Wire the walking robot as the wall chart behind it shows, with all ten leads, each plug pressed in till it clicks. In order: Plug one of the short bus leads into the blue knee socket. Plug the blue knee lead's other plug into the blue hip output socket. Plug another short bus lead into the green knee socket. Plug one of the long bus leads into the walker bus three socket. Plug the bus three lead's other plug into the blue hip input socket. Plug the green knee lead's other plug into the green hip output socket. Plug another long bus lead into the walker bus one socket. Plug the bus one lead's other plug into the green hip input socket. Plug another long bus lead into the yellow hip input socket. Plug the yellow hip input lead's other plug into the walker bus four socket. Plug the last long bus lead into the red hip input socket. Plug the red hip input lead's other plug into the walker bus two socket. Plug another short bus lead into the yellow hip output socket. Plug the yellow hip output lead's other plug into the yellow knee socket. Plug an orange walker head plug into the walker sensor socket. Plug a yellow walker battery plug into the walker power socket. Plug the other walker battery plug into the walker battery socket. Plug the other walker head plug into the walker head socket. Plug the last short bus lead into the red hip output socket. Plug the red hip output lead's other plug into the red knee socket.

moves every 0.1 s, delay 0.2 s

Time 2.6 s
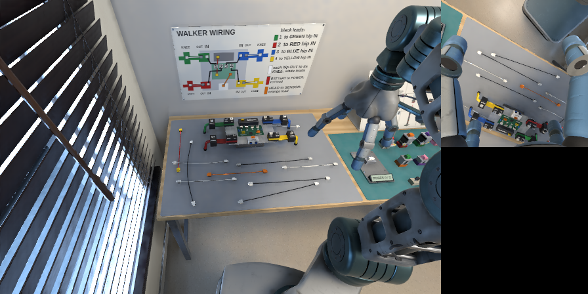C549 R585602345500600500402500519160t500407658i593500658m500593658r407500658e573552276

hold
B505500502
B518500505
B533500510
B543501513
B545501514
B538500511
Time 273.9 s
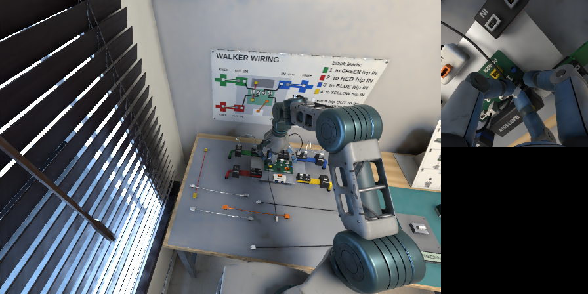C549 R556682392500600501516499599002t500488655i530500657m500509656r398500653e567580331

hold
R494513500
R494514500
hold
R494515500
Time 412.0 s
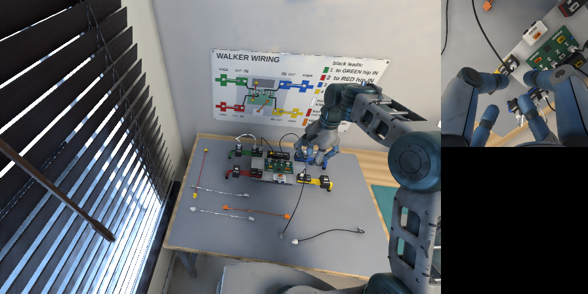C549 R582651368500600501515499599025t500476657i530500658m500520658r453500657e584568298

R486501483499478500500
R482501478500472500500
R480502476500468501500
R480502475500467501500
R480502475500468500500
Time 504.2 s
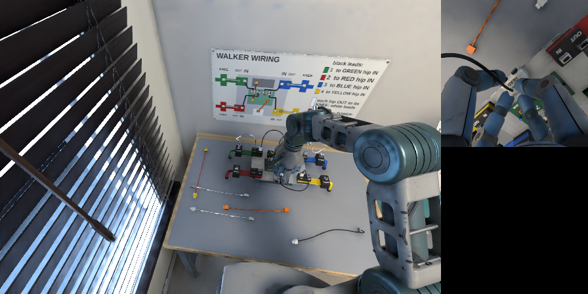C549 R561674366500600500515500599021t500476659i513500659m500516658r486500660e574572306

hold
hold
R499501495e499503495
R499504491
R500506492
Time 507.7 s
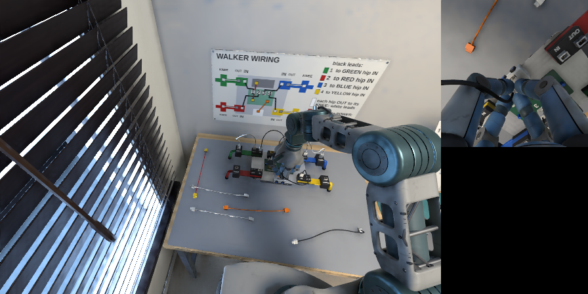C549 R561674367500600500515500599002t500487657i512500659m500508655r487500660e575573306

hold
Rt500522487i502500499r497500499
Ri506500500r494500500
Ri514500505r494500500
Ri514500505r494500500
Ri515500504r494500499
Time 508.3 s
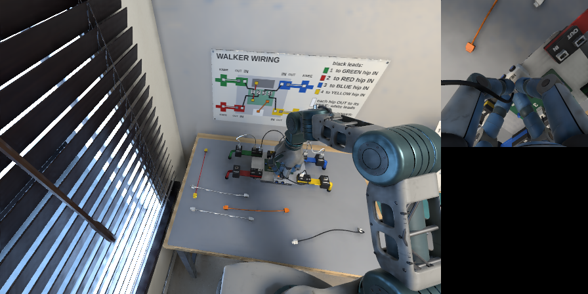C549 R561674367500600500515500599002t500487657i521500662m500508655r482500660e575573306

Ri515500503r493500500
Ri515500503r492500502
Ri515500502r495500502
Ri515500501
hold
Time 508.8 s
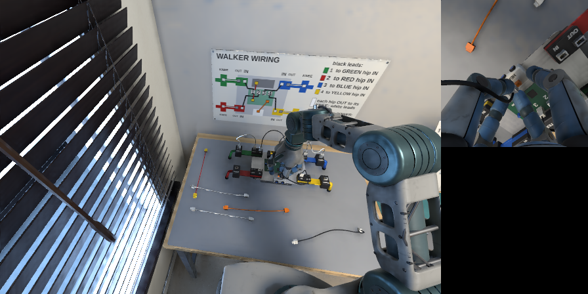C549 R561674367500600500515500599002t500487657i543500666m500508655r473500661e575573306

hold
R504494506i516500499
R509488515i516500499
R516490525i516500499
R521496532i516500498
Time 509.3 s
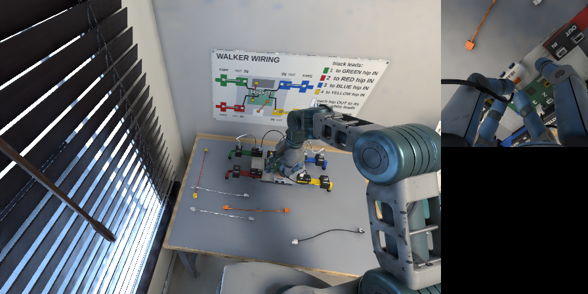C549 R563671371499600500515500599002t500487657i562500666m500508655r472500661e575573307

R523499537i516500497
R522502536i516500496
R516509526
R509515515
R504511506
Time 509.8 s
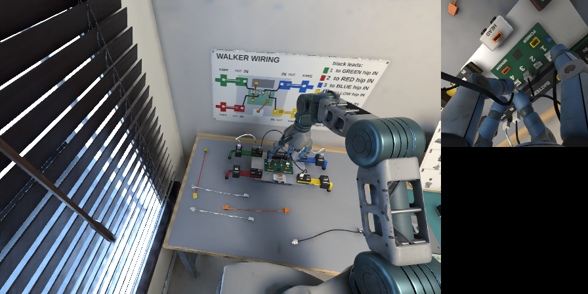C549 R573672387499600499515501599002t500487657i582500662m500508655r472500661e579580320

R501504502
hold
hold
hold
hold
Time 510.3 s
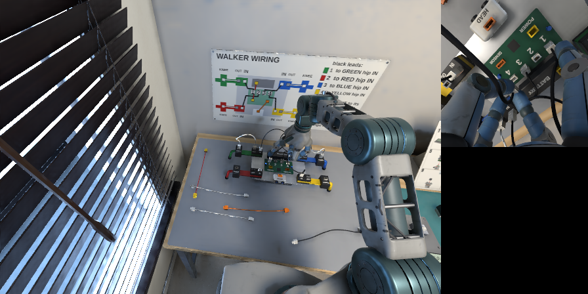C549 R574674388500600500515500599002t500487657i584500661m500508655r472500661e579582322

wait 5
Ri512500495r494500499
hold
Ri511500495r494500499
Ri510500495r499500498
Ri509500495r501500498
Rr503500498
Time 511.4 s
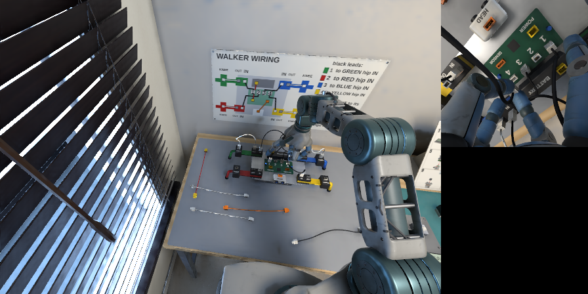C549 R574674388500600500515500599002t500487657i597500656m500508655r467500660e579582322

hold
hold
hold
R500507500e501506499
R500513500500499499500
R500514500
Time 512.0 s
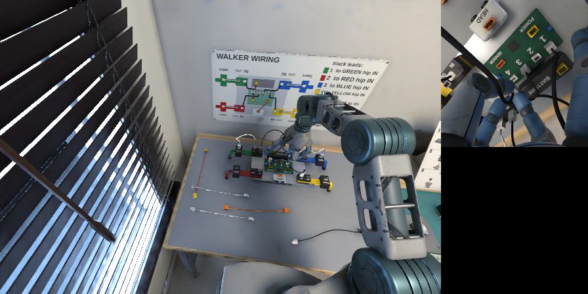C549 R574675388500600500515500599002t500487657i604500652m500508655r469500658e579583322

R499511500
R500509500
R500507500
R500506500
R500506500
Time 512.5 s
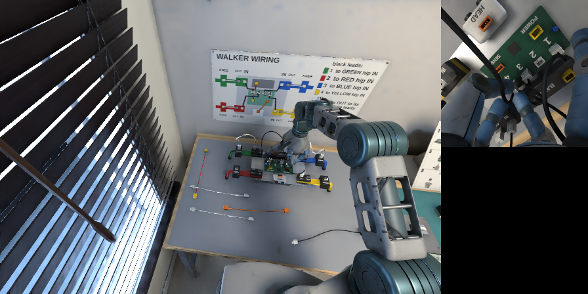C549 R574681388500600500515500599002t500487657i604500652m500508655r469500658e579586323

R500508500
R500509500500500500500
R499510500
hold
R500510500
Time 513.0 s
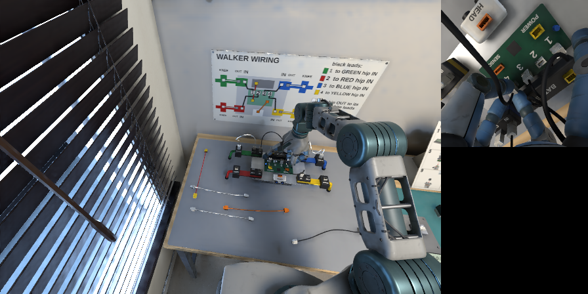C549 R575682389500600501515499599002t500487657i604500652m500508655r469500658e579586324

hold
hold
R499504500
R499500500
R500499499
R500498499
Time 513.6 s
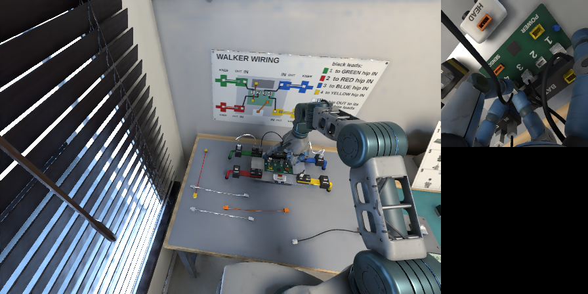C549 R574681389500600501515499599002t500487657i604500652m500508655r469500658e579585323

R500500499
R500503500
R500505500
R500506500
R500507500
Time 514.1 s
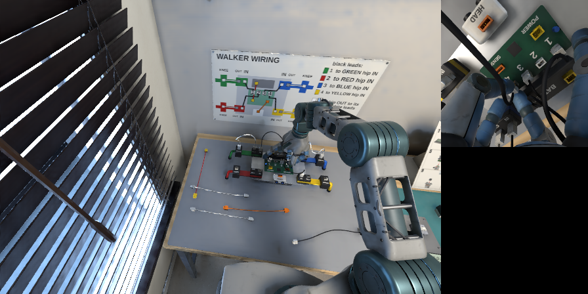C549 R574682388500600500515500599002t500487657i604500652m500508655r469500658e579585323

R500508500
R501508500
hold
R501507500
hold
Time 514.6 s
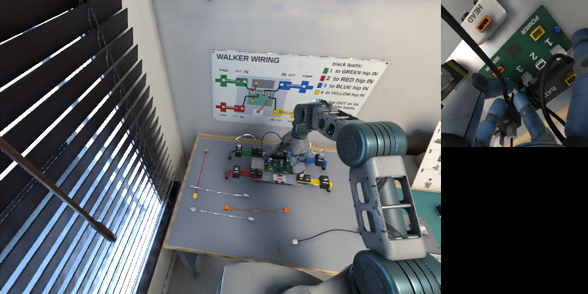C549 R574682389500600501515499599002t500487657i604500652m500508655r469500658e579586324

hold
R500505499
hold
R500503499
R500501499
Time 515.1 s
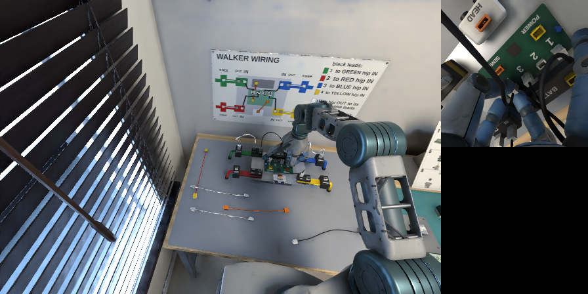C549 R574683388500600501515499599002t500487657i604500652m500508655r469500658e579586324

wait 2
Rt500505495m500489492
Rt500492498m500506500
Rt500492498
Rt500492498m500506500
Rt500492501m500506500
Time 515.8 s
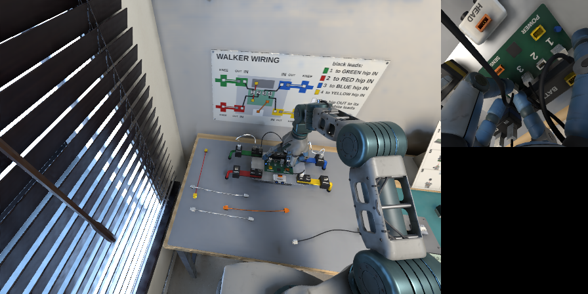C549 R574683388500600500515500599010t500482655i604500652m500511654r469500658e579586323

Rt500496502m500507500
R500500501t500499502m500509502
Rm500510505
Rt500501501m500506504
Rm500502503
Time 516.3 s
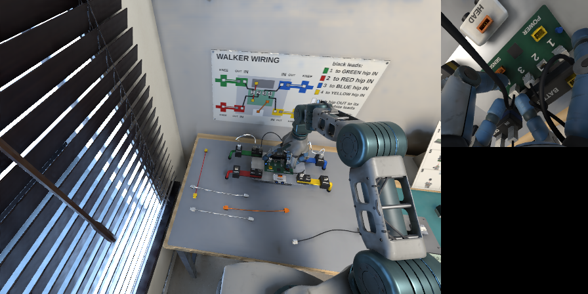C549 R574683388500600500515500599019t500475656i604500652m500514653r469500658e579586323

Rm500500502
Rm500499502
R500500501
R500493500m500502503
R500485500m500505503
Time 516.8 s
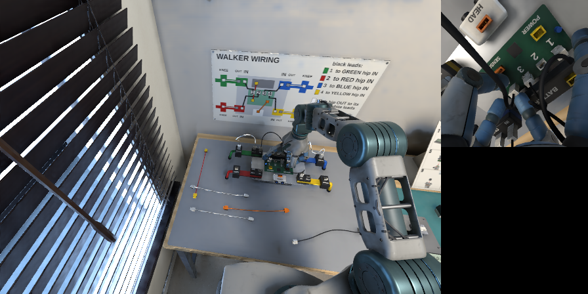C549 R574683388500600500515500599016t500476657i604500652m500512654r469500658e579586323

R500480500
R500479500m500502501
R499479500
R499481500
R500489500
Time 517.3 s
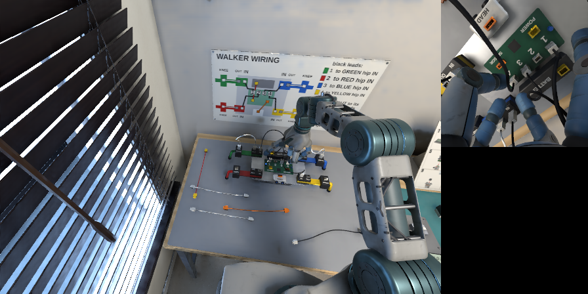C549 R574672388500600500515500599021t500476657i604500652m500516657r469500658e579581321

R500497500
hold
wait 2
R500498500
R500495500
R500494500e501503497
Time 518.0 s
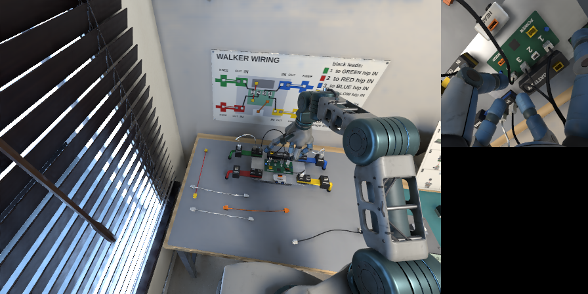C549 R574670388500600500515500599021t500476657i604500652m500516657r469500658e579580320

R500494500e501503497
R500494500e500499499
R500494500
R500495500
R501494500
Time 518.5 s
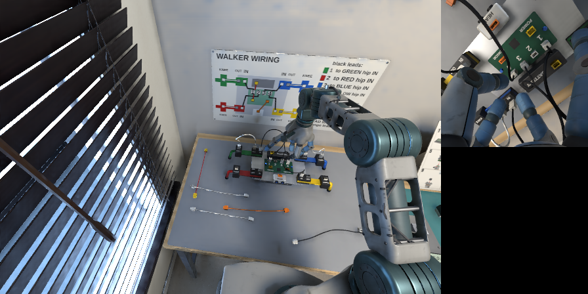C549 R574667388500600500515500599021t500476657i604500652m500516657r469500658e579579319

R500494500
R500494500
R500494500
R500494500
R500494500
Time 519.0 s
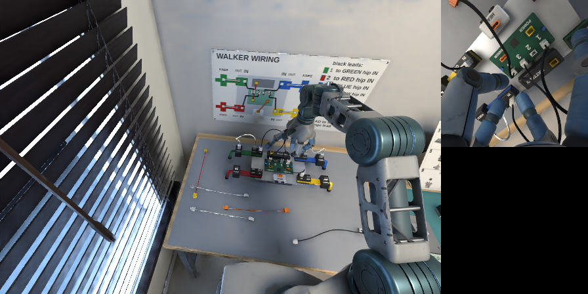C549 R574663388500600500515500599021t500476657i604500652m500516657r469500658e579578319

R500494500
R500495500
R500495500
R500494500
R500494500
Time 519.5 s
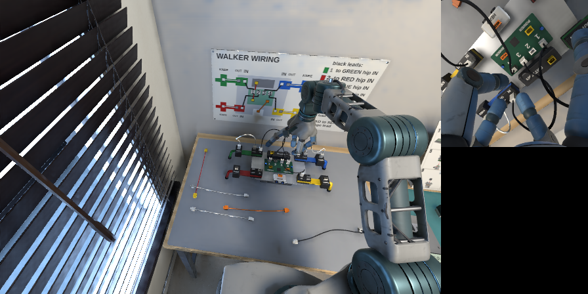C549 R574660388500600500515500599021t500476657i604500652m500516657r469500658e579577318

R500494500
R500494500
R500494500
R500494500
R500494500
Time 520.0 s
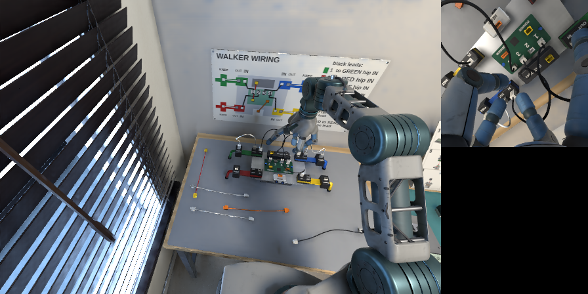C549 R574657388500600500515500599021t500476657i604500652m500516657r469500658e579576318

R500494500
R500494500
R500494501
R500494500
R500495500
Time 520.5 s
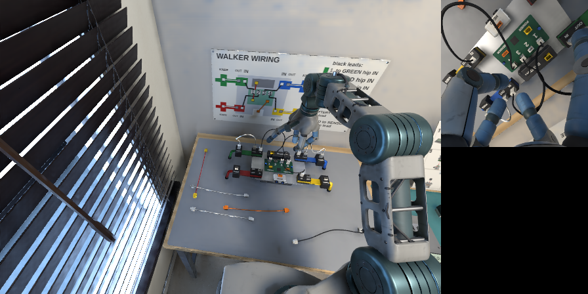C549 R574654388500600500515500599021t500476657i604500652m500516657r469500658e579575317

R500495500
R500494500
R500494500
R500494500
R500494500
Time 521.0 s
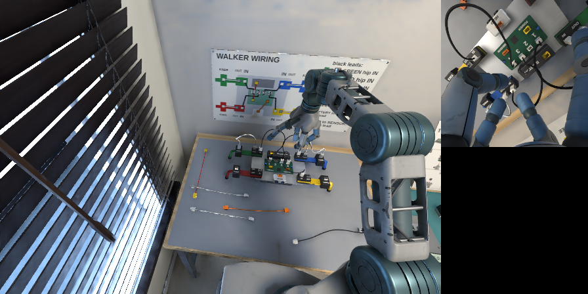C549 R574651388500600500515500599021t500476657i604500652m500516657r469500658e579574317

R500494500
R500494500
R500494500
R500494500
R500494500
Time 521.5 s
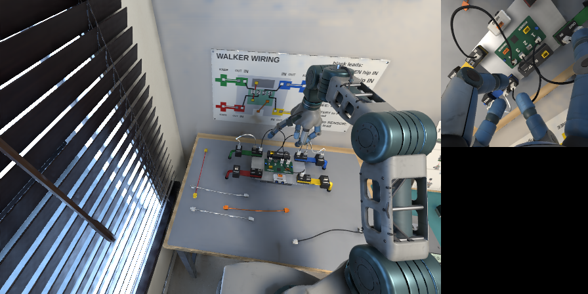C549 R574648388500600500515500599021t500476657i604500652m500516657r469500658e579573317

R500494500
R500495500
R500495500
R500494500
R500494500
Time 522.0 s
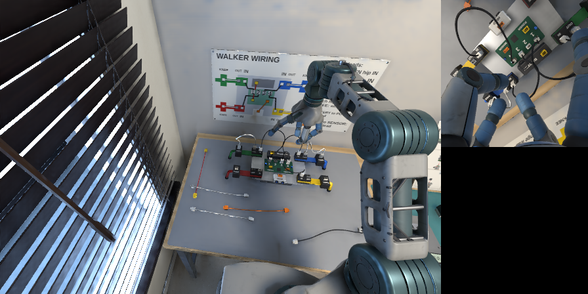C549 R574644388500600500515500599021t500476657i604500652m500516657r469500658e578572316

R500494500
R500494500
R500494500
R500494500
R500494500
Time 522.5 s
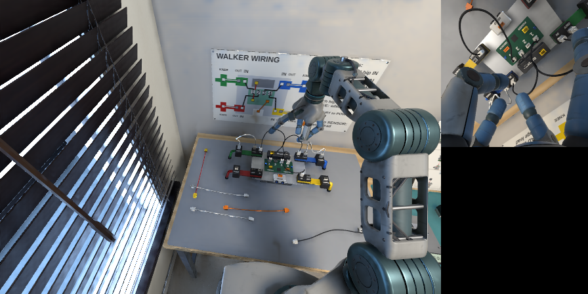C549 R574642388500600500515500599021t500476657i604500652m500516657r469500658e578571316

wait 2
R500500500
hold
Rt500492500i496500502m500502500r506500499
Rt500486501i494500502r506500501
Rt500480504i485500507r506500501
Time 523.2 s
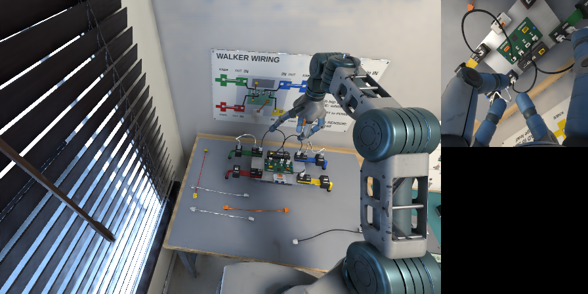C549 R574640388500600500515500599022t500474657i603500652m500516657r470500658e578571316

Rt500478503i485500506r506500501
Rt500479501i485500505r508500499
Rt500483499i485500505r506500499
Rt500483498i485500504
Rt500487497i484500503
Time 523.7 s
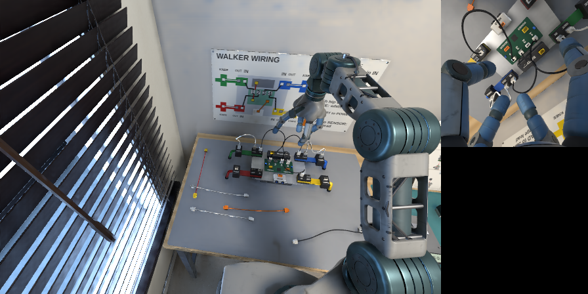C549 R574640388501600500515500599055t500443660i584500660m500518657r481500658e578571316

Rt500491498i484500503
Ri484500502
Ri484500501
Ri484500500
Ri484500500
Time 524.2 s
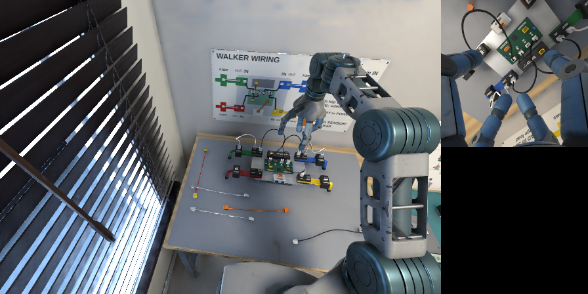C549 R574640388501600500515500599069t500430657i563500664m500518657r482500658e578571316

Ri484500499
R499500493500496501500i485500498
R498500483500490501500i485500497
R498499471500483500500i485500497
R497499461500477500500i485500496
